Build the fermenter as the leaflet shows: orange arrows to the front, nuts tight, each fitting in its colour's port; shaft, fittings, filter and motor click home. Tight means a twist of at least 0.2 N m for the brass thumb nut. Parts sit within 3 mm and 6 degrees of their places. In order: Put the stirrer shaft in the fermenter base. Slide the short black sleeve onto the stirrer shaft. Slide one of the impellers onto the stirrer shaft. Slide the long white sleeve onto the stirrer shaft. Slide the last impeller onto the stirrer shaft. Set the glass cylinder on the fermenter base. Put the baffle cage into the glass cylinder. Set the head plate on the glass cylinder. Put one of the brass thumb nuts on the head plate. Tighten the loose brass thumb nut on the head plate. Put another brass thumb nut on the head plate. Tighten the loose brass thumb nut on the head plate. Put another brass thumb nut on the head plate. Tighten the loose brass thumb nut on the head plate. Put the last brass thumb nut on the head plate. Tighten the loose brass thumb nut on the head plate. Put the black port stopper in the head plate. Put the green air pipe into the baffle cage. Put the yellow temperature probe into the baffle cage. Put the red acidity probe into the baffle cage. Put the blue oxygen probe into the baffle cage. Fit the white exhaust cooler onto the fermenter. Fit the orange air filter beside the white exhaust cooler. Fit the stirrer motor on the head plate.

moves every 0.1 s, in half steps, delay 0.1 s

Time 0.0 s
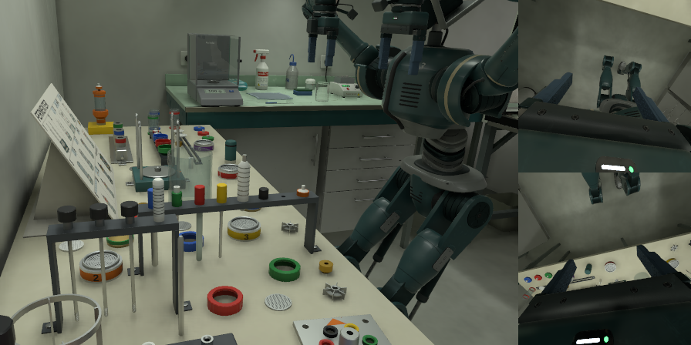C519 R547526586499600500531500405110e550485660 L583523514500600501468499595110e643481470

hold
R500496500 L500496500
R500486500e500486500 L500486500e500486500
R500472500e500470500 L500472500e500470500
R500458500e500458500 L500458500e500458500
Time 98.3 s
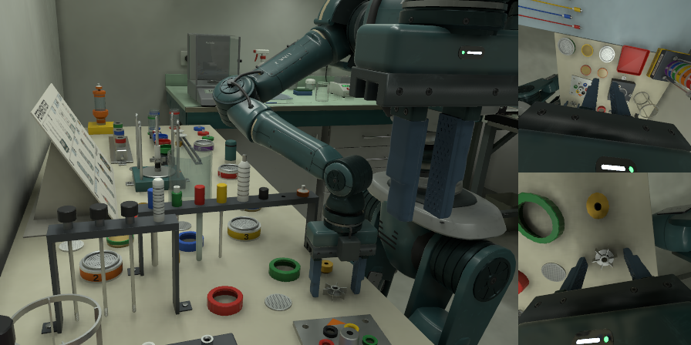C519 R539612417500600500598500519066e492538472 L533533323501600500405501470021e605498318

R500500500500500500460
R500500500500500500460
R500500500500500500460
R500500500500500500460
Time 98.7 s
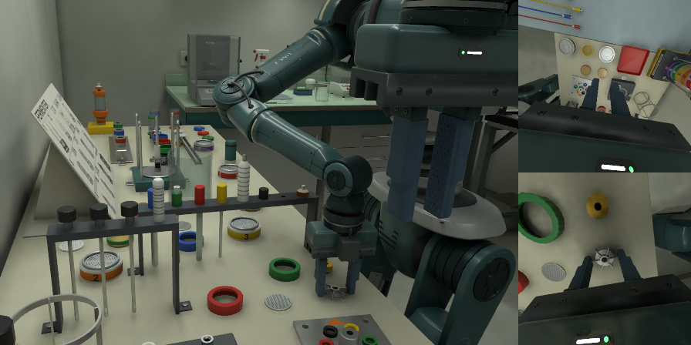C519 R539612417500600500598500519043e492538472 L533533323501600500405501470021e605498318

R500500500500500500490
R500500500500500500490
R500500500500500500490
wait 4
R500470500
R500436500e485476500
R500408500e479464499
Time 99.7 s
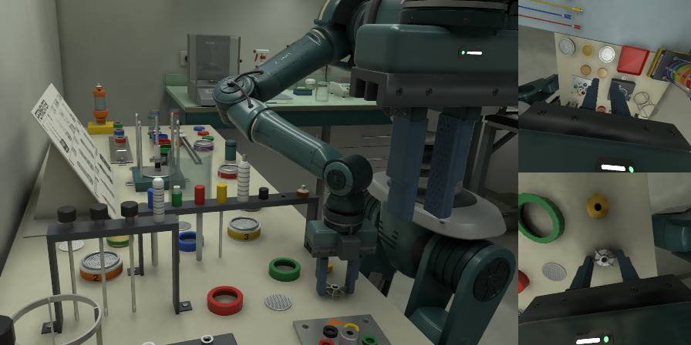C519 R540607417500600500598500519043e491536472 L533533323501600500405501470021e605498318

R499396502500502500500e479456497
R491394513500506500500e475452507
R478400527502512499500e471454522
R460416546502522499500
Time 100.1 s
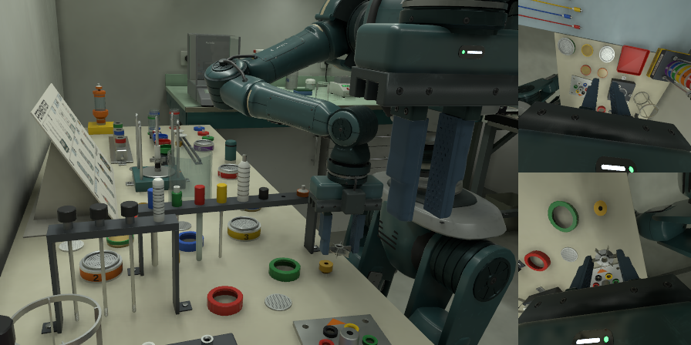C519 R538586419500600499599500516043e485526474 L533533323501600500405501470021e605498318

R447434564502532499500
R438456579500538500500
R433472584500540500500
R431482584502540499500
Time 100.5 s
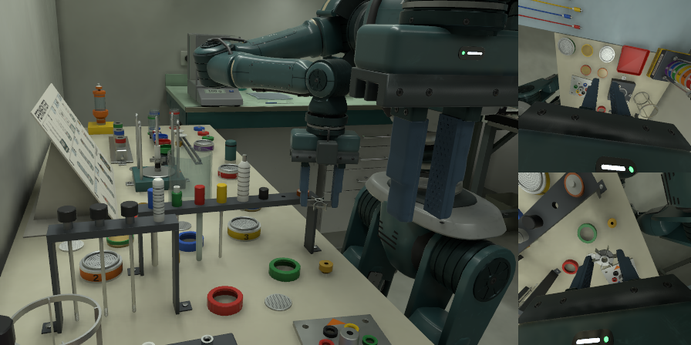C519 R527573433500600499600500492043e478520494 L533533323501600500405501470021e605498318

R429486585502542499500
R429488585502542499500
R430486587502542499500
R432486586502542501500
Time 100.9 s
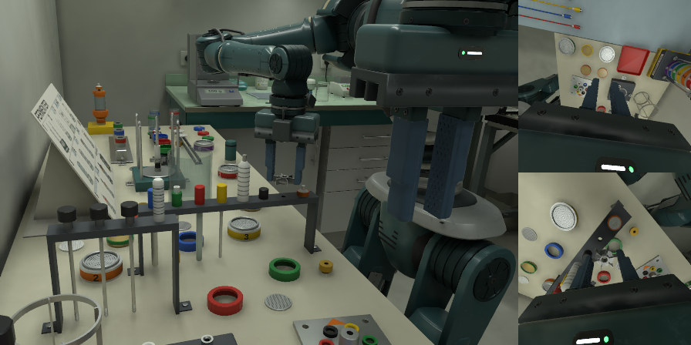C519 R512570452501600500593499463043e479516522 L533533323501600500405501470021e605498318

R429486585501542502500
R429486585500540500500
R429486585500540500500
R430488587502542499500
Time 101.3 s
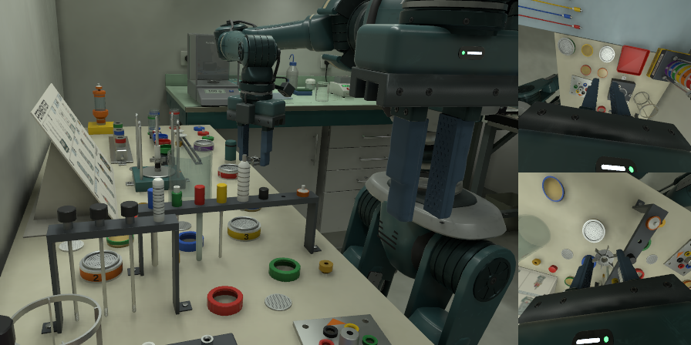C519 R497567470500600499577499437043e490510547 L533533323501600500405501470021e605498318

R429486585502542501500
R429486585502542501500
R429486585501542502500
R430488587500540500500
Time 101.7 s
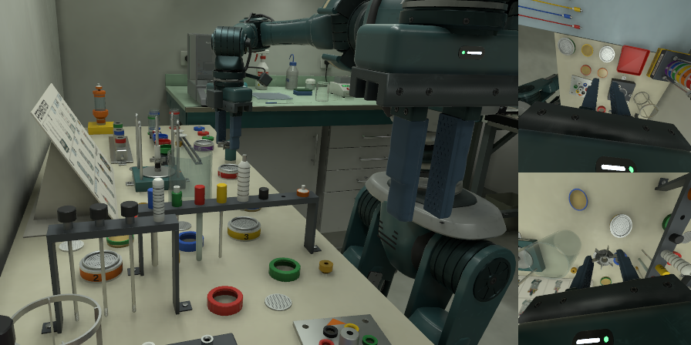C519 R483564488500600500554500416043e503506562 L533533323501600500405501470021e605498318

R430488587500540500500
R430486587502542499500
R429486585502542501500
R429486585501542502500
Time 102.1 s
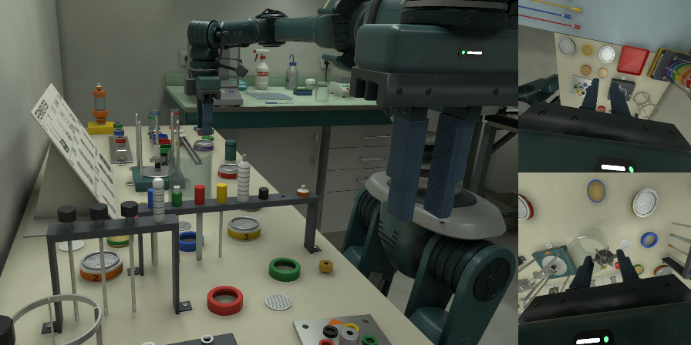C519 R468561507500600499526499404043e512503568 L533533323501600500405501470021e605498318

R430486587500542500500
R430486587502540499500
R429486585502540501500
R429486585502542501500
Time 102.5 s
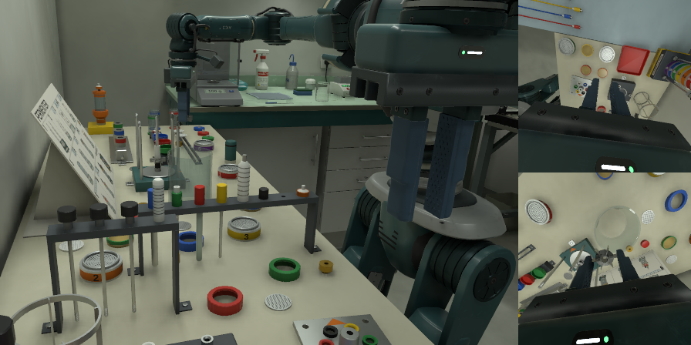C519 R453558525501600499496499400043e513503569 L533533323501600500405501470021e605498318

R429486585502542501500
R434488580501538502500
R440490572501534502500
R455500555502526501500e476498486
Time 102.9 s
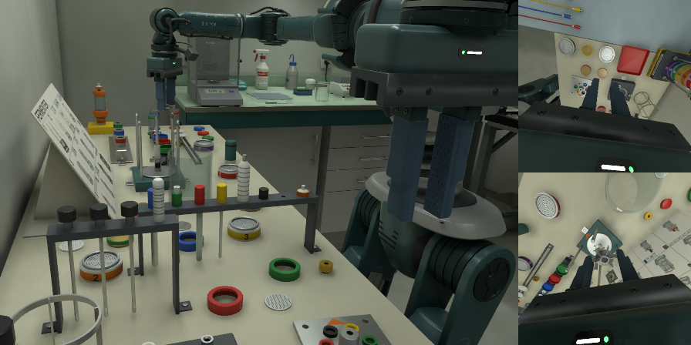C519 R439555543500600499467499405043e509503567 L533533323501600500405501470021e605498318

R469512537502518499500e482496488
R482522519501510502500
R493528506
R498522501
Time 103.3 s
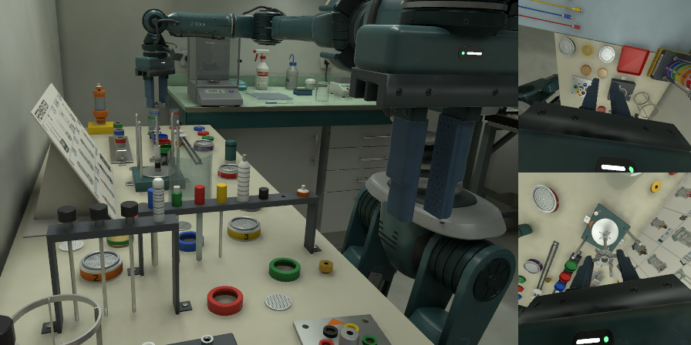C519 R433558550500600499456499410043e507503565 L533533323501600500405501470021e605498318

hold
hold
hold
hold
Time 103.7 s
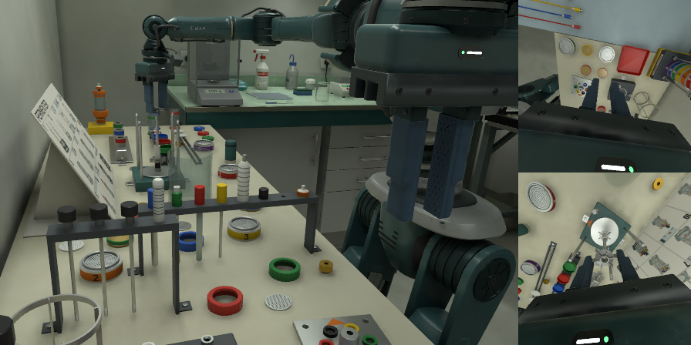C519 R433560550499600500456499410043e507503565 L533533323501600500405501470021e605498318

R499514498501500498500
R499528496
R499534498
R500530500
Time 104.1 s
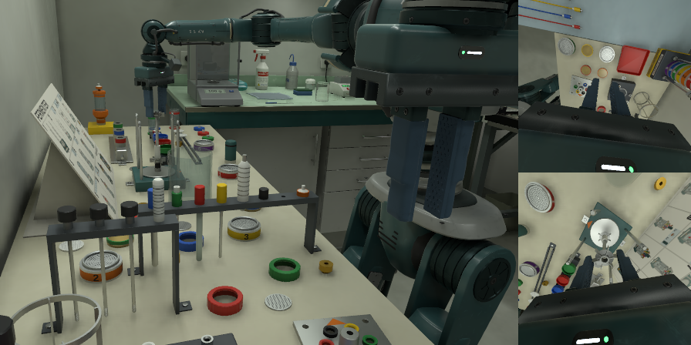C519 R433564549501600500456500410043e506504564 L533533323501600500405501470021e605498318

R502522499
hold
hold
hold
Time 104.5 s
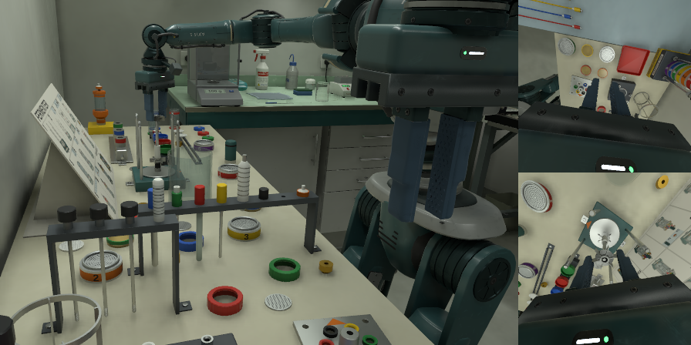C519 R433565549500600500456500410043e506505565 L533533323500600500405501470021e605498318

hold
R500528500
R500544500
R502554499
R502556499
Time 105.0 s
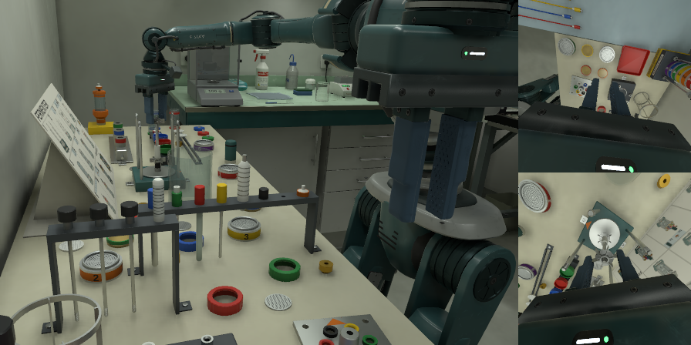C519 R433569549500600500456500410043e506506564 L534533323500600500405501470021e605498318

R502558499
R502558499
R502558499
R502556499
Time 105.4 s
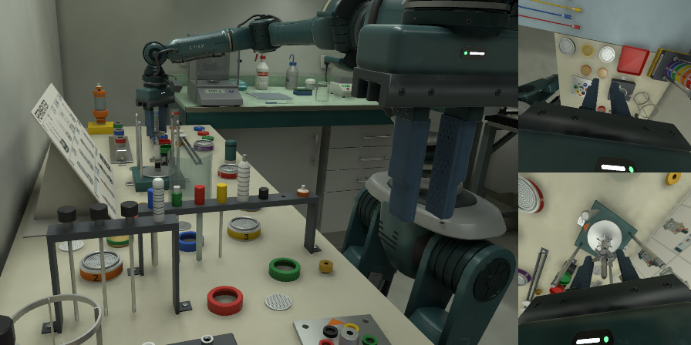C519 R433578549500600500456500410043e505508563 L534533323500600500405501470021e605498318

R502552499
R502546499
R502536499
hold
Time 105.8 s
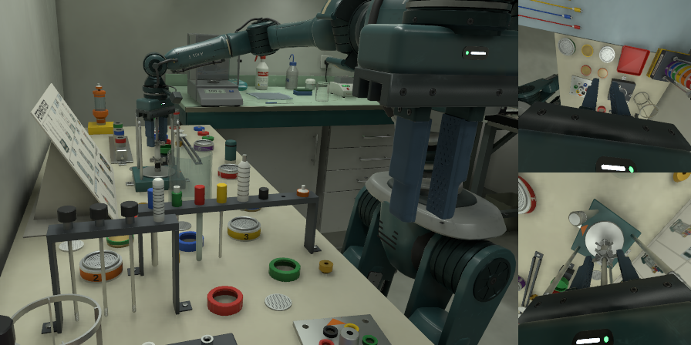C519 R433584549499600500456500410043e504510562 L534533323500600500405500470021e605498318

hold
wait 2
R502534499
R502538499
hold
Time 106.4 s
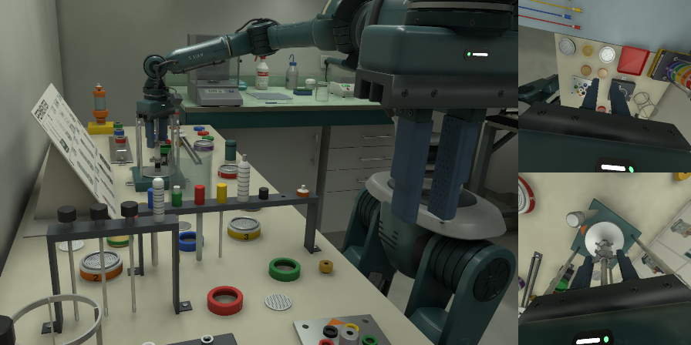C519 R433584549499600500456500410043e504510562 L534533323500600500405500470021e605498318

hold
hold
R502518499499498496513
R502504499
R502500499
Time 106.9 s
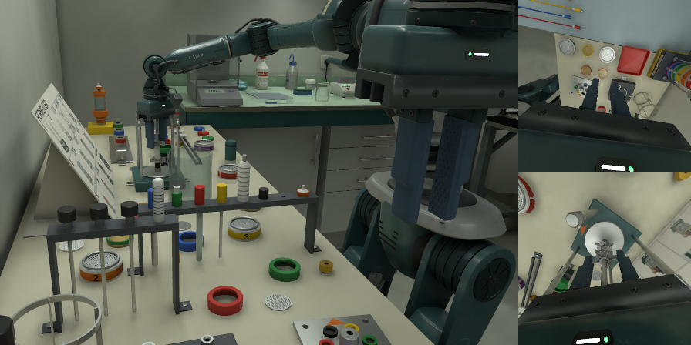C519 R433584549500600500456500410047e504510562 L534533323500600500405501470021e605498318

R500498500
R500484500501502502500
R499472498
R500470500
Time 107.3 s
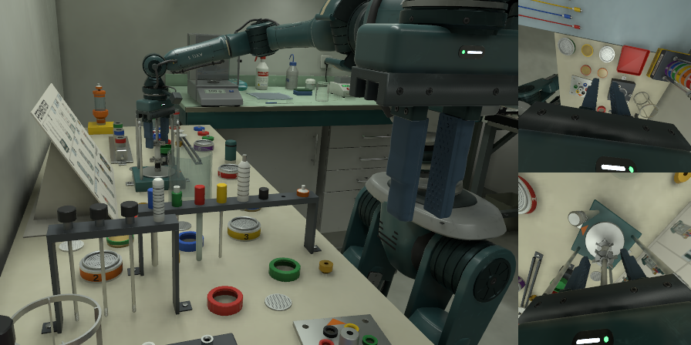C519 R433582549500600500456500410056e505509563 L533533323501600500405501470021e605498318

R500476500
R500486500
hold
hold
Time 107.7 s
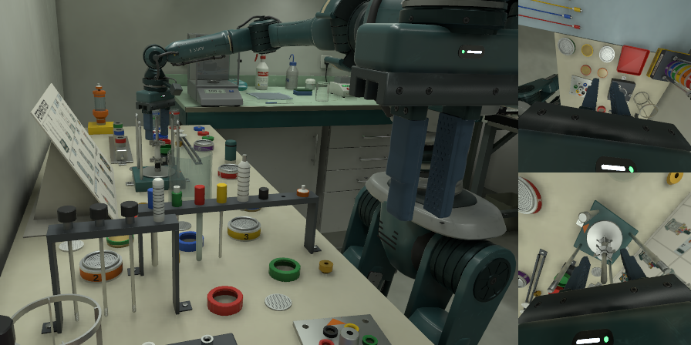C519 R433578549500600500456500410056e505508564 L533533323501600500405501470021e605498318

hold
R500472500500500500478
R500440500
R501418496
R505418488500496500500
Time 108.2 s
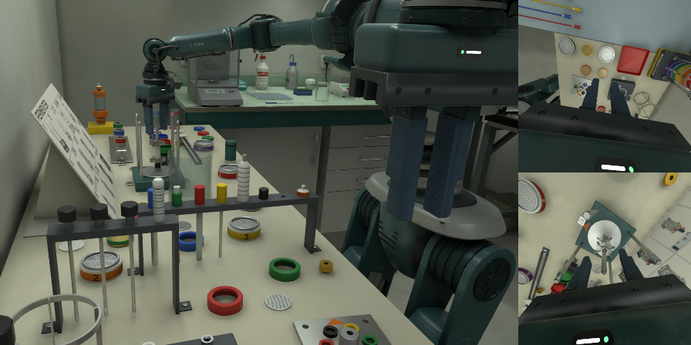C519 R433570549500600500456500410042e506506565 L533533323501600500405501470021e605498318

R517434469500490500500
R530456449500484500500
R543482427499480498500
R552502414499476498500
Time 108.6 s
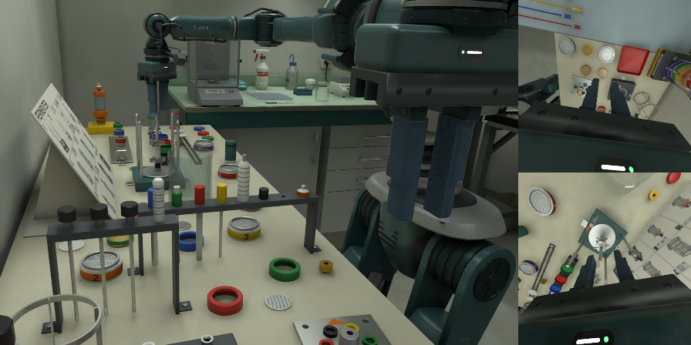C519 R438557541499600500464500407034e509503567 L533533323501600500405501470021e605498318

R554518407499474498500
R554526407500472500500
R554528407499472498500e488500493
R554528407498474499500
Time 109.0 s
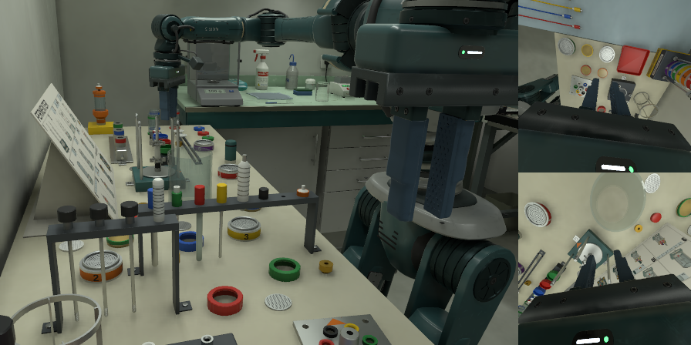C519 R449561522499600501482501402034e508504566 L533533323501600500405501470021e605498318

R551526412498474499500
R551526418499476498500
R542522431500480500500
R531520446500484500500
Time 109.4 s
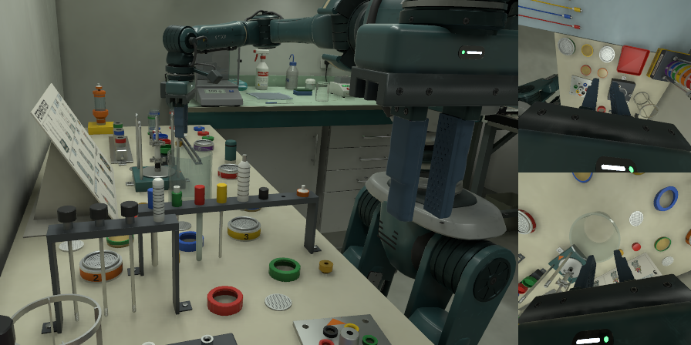C519 R460566504500600501501501400034e504506563 L533533323501600500405501470021e605498318

R520520466499490498500
R510520483
R504514493498498501500
hold
